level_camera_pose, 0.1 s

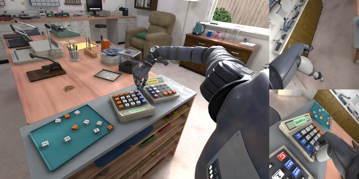R 63 458 722, 0 100 0, -75 -1 -66, 7, tips 15 32 124, 15 62 125, 7 45 63, -10 43 56, -22 42 51. L -258 240 -25, 0 100 0, 98 0 -19, 96, tips 15 12 123, 21 -106 124, 4 -106 125, -13 -107 122, -28 -104 102. Base. Camera 534, 3 55 84, 100 -6 0
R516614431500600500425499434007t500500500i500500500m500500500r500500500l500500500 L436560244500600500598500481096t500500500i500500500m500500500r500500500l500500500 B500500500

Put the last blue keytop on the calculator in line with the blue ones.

R523615441500600500415500447000t501514495i502487496
